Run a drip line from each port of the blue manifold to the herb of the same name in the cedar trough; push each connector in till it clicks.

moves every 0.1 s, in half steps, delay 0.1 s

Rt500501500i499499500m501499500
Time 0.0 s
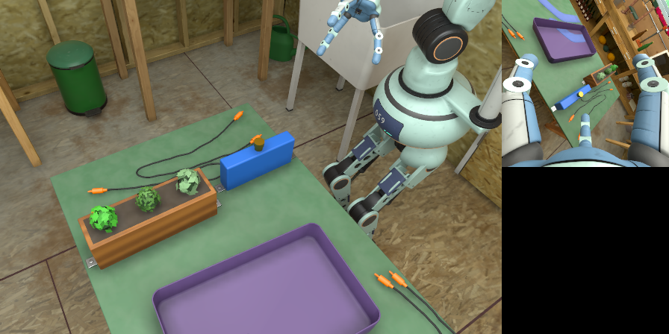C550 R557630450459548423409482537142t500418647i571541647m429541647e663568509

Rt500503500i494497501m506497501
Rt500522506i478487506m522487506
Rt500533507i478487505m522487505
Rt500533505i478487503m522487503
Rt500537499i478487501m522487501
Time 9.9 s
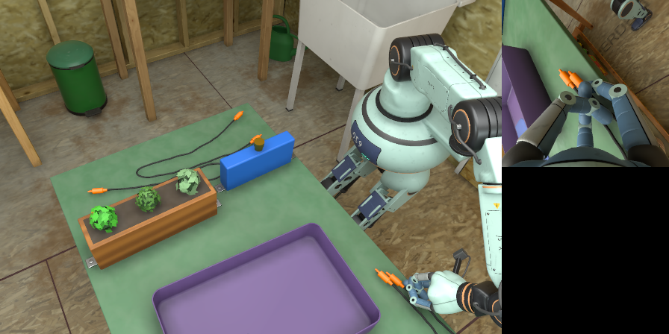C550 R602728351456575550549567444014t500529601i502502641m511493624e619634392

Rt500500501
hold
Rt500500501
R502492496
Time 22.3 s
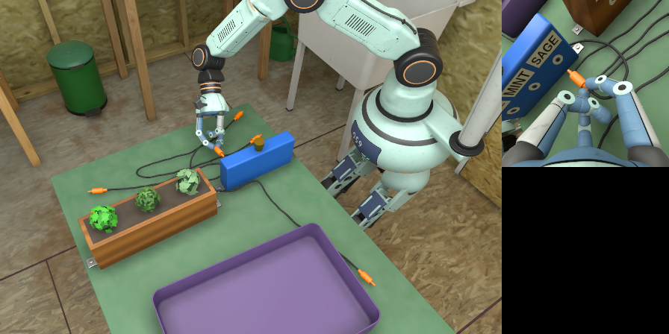C550 R483719450510567427438562548016t500528601i510503643m491503642e536615486

hold
hold
R509500491501502502500
R517500483502506503500
R522500476504510502500
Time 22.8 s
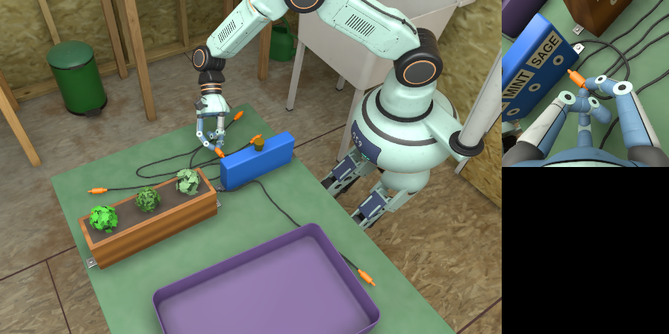C550 R483719449510567427438562549016t500528601i510503643m491503642e536614485

R524500475504512502500
R518500480504510502500
R511500487
hold
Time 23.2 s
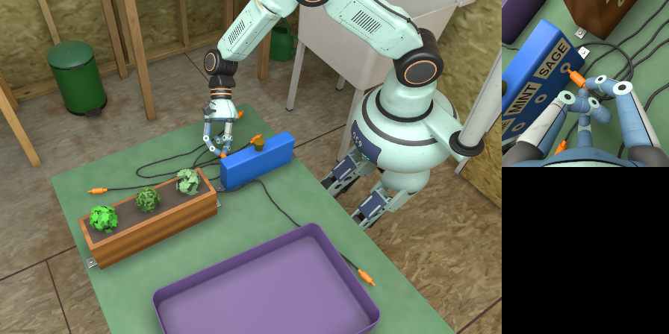C550 R487719445503569428441560555016t500528601i510503643m491503642e540608482

hold
hold
hold
R502502499497500500500
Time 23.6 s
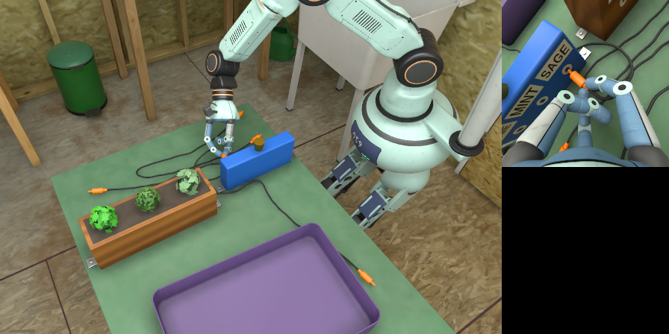C550 R488719444503570428441559555016t500528601i510503643m491503642e540607481

R504502495496500498500
R505500494
R504498492
R507498490
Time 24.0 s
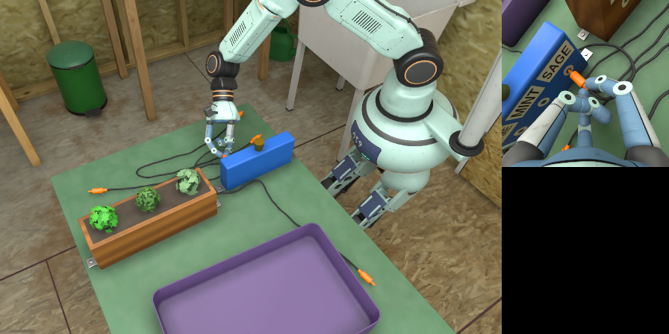C550 R489719443503568427442561554016t500528601i510503643m491503642e540608481

R509498486
R513496483
R514496482
R513494481
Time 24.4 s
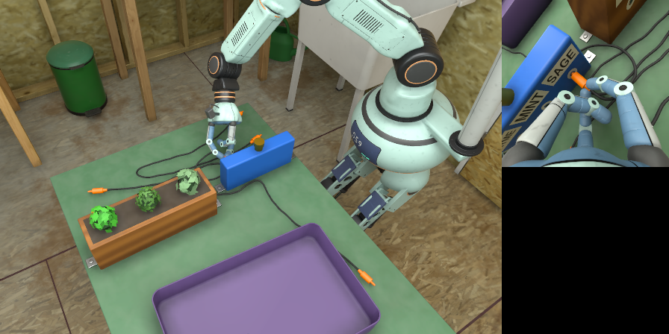C550 R490719441503569427442560555017t500528601i510505643m491507643e541607480

R514494478t500501501
R517496476i489493494m510492494
R518496477t500500499m510491494
Ri489492494m510490494
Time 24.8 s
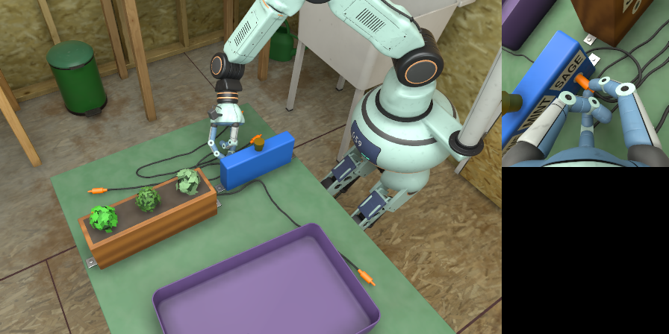C550 R492718439502569428442560555021t500528602i510509644m491511644e542604479

R513500481
hold
hold
R505506489
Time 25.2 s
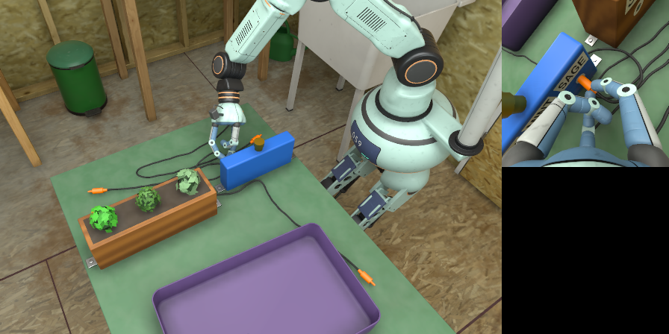C550 R492717438502569428442559556025t500528601i510513644m491515644e543603478

R499512496
R496512501
R494512505
R491510509
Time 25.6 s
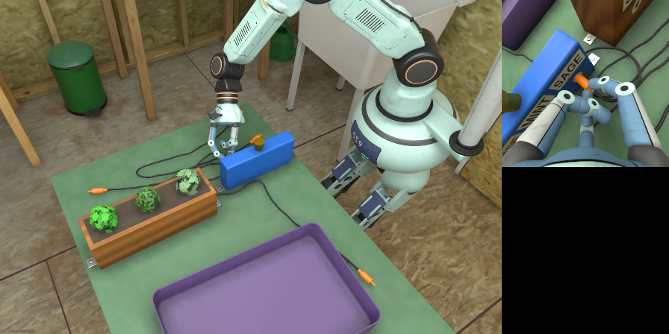C550 R491718439503569428442560555019t500528601i510507644m491509644e542605479

R489506513t500500502i489498495m510497495
R493502510t500500501i489501496
Rt500500499i491503497m509502496
R498502504t500500499i493504497m508502497
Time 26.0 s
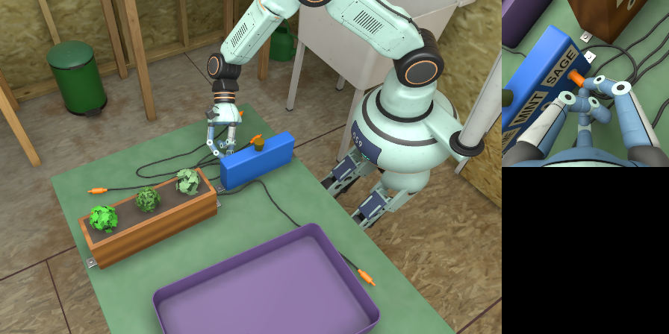C550 R490719441503568427442561554014t500528602i508501642m492502642e540607480

Rm507502498
Rt500500501i508505501m492505501
Ri509505499m491505499
Ri509505499m491505499
Rt500500501i511507501m489507501
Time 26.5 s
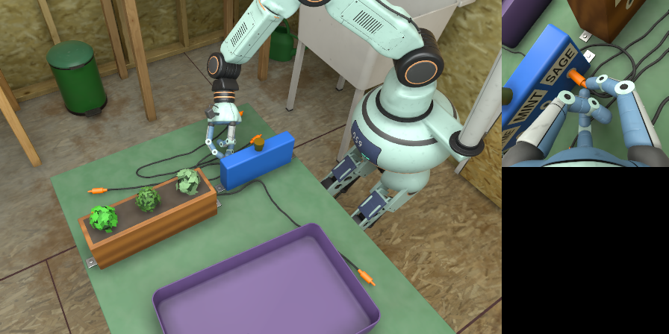C550 R490719442503568427442561554021t500528601i513504642m488505642e540608480

Ri505505504m494504504
Ri501503504m498502504
Rt500500499i498501503m502500503
Rt500500498i497500502
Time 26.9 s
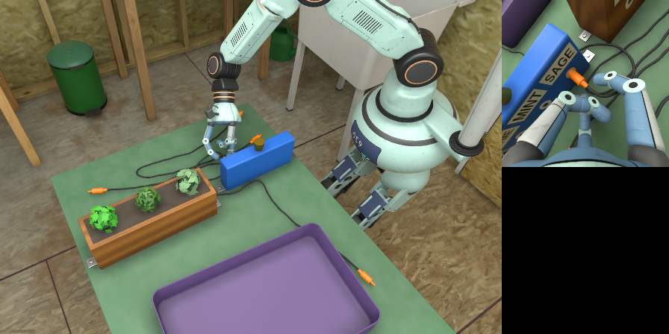C550 R490719442503568427442561554034t500528602i521510645m479511645e540608481

Rm502500501
hold
Rt500500501
hold
Rt500500502
R500498503
R495486511
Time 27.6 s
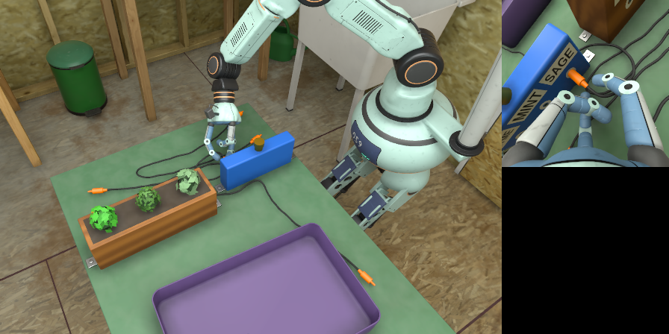C550 R490719442503568427442561554031t500528602i518510646m482511646e540608481

R493468517
R497436500505496497500
R506406474510494493500
R519398447514492492500
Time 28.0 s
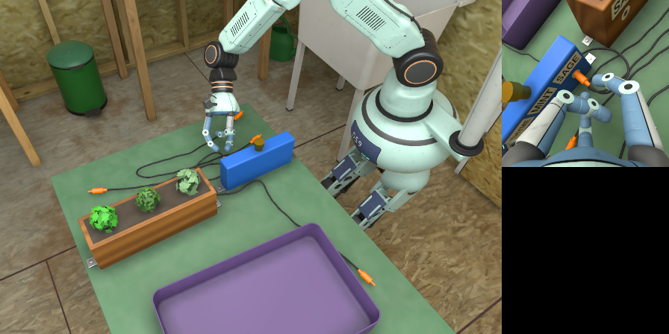C550 R489709442506570429442560555031t500528603i518510646m482511646e543603481

R530408429516492491500
R545424416513494491500
R561442410510496490500
R575466409506498488500
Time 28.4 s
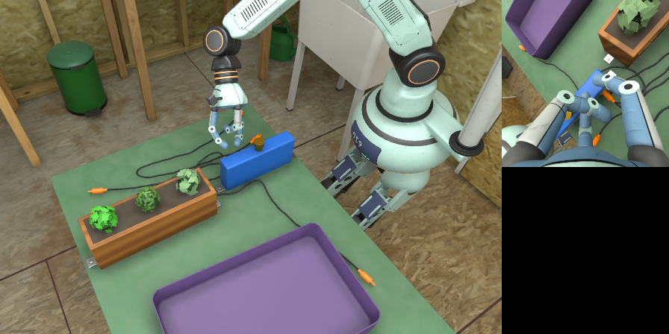C550 R496692429512576436443558558031t500528603i518510646m482511646e556590472

R583486413505500489500
R590500416502502489500
R594510415502504489500
R593516421500504490500
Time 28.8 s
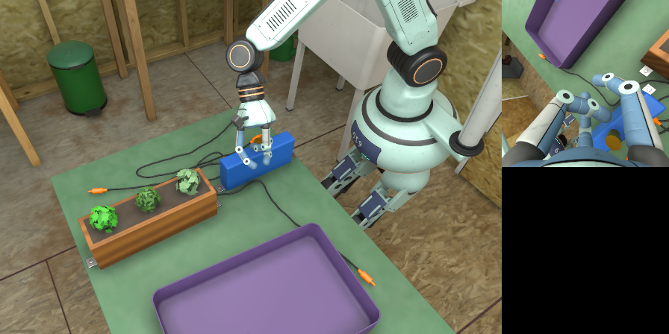C550 R516688407519577439449560561031t500528603i518510646m482511646e566583465

R594520422500504490500
R596524424500504490500
R598526424500504490500
R598526424499504491500
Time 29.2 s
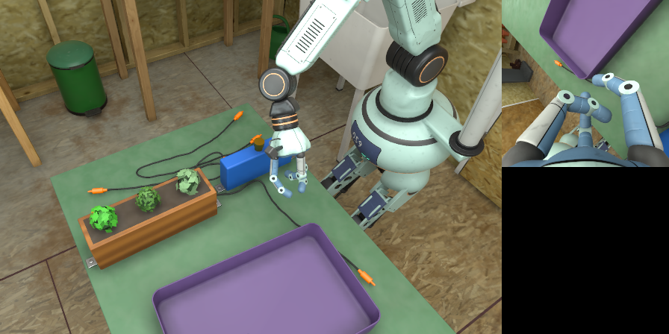C550 R537693390523576439455563563031t500528603i518510646m482511646e573581458

R598528427499506491500
R598530427501506492500
R596532428501504492500
R595534430501504492500
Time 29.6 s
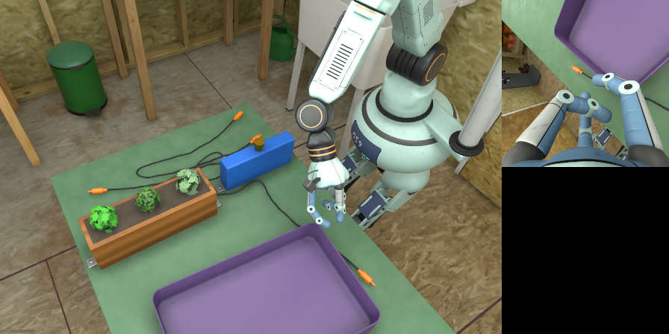C550 R559699373525575439462565565031t500528603i518510646m482511646e577581450

R591536432501506492500
R578536441500506493500
R560534457501504494500
R534528476
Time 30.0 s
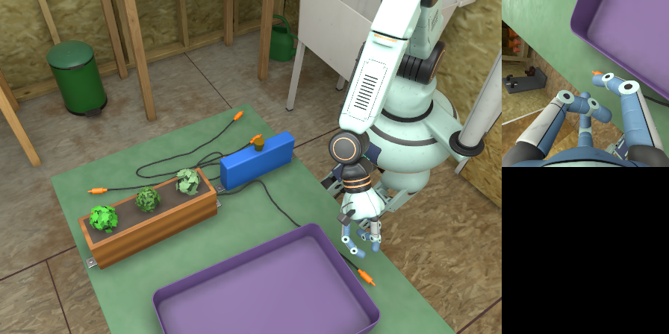C550 R578707360527575439468567568031t500528603i518510646m482511646e580585439

R513522488
R502512496
hold
hold
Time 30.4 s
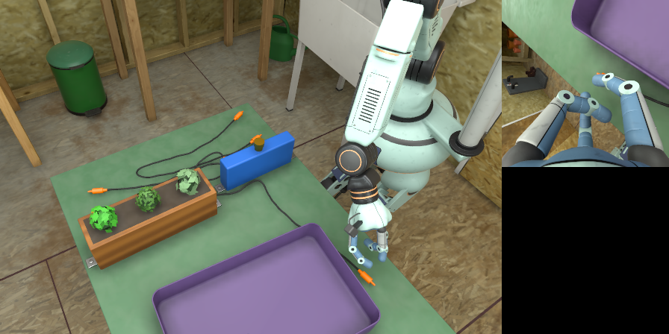C550 R581711357527575439469567568031t500528603i518510646m482511646e581588434

R497490502499504498500
R493484507499510498500
R486492518499520498500
R480506524499528498500
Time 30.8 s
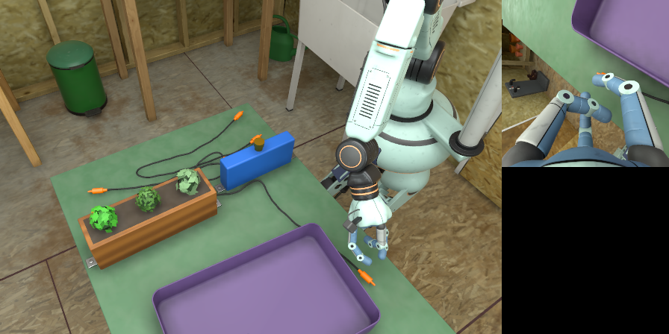C550 R580709358525574437473567569031t500528603i518510646m482511646e581587436

R477516526500532500500
R479524525500532500500
R484530519501526502500
R490532510501522502500
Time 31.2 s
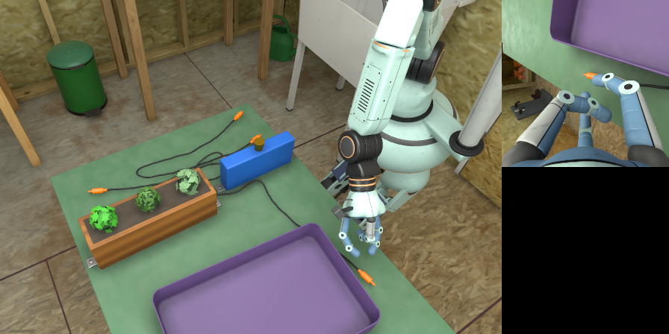C550 R575713364510574433490568573031t500528603i518510646m482511646e581586437

R497528502
R502524499501504502500
hold
R502504499500502500500
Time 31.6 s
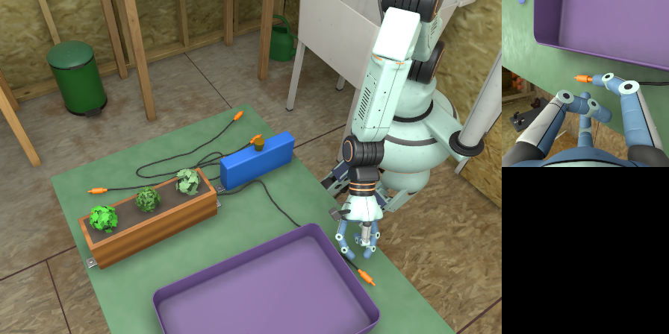C550 R574719364505574433495567574031t500528603i518510646m482511646e580590433

hold
hold
R504504492500502500500
R508510484500504500500
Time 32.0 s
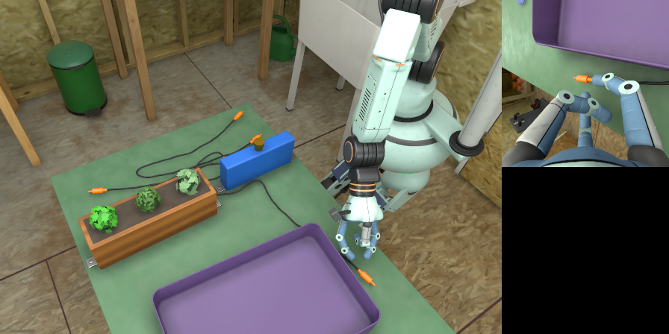C550 R574719364504574433496567574031t500528603i518510646m482511646e580590432

R511516475500506500500
R510520473500508500500
R511526477500510500500
R508526484500510500500
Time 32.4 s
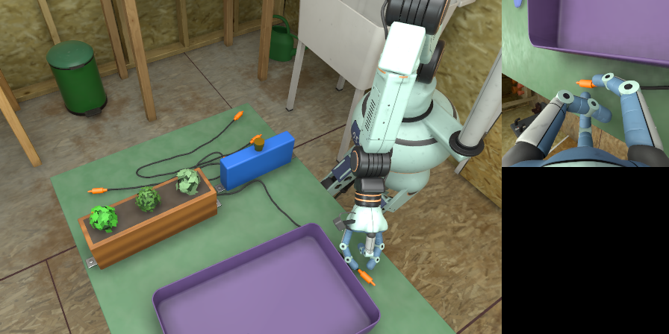C550 R576723359501574433500567574031t500528603i518510646m482511646e581593428

R506522491
R503514498500500500500
R503506505500492500500
R507502510500482500500
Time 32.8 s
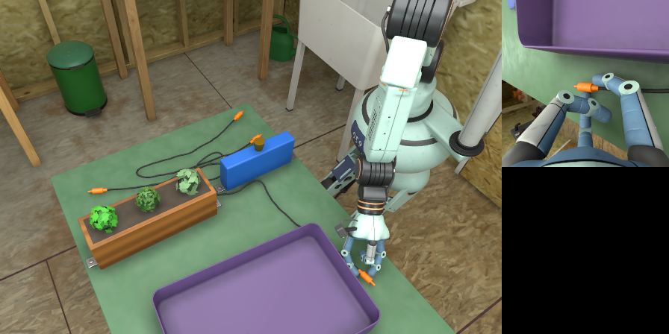C550 R578727357499574433501567574031t500528603i518510646m482511646e581597423

R510500515500474500500
R512500516500470500500
R514500519500468500500
R517500520500464500500
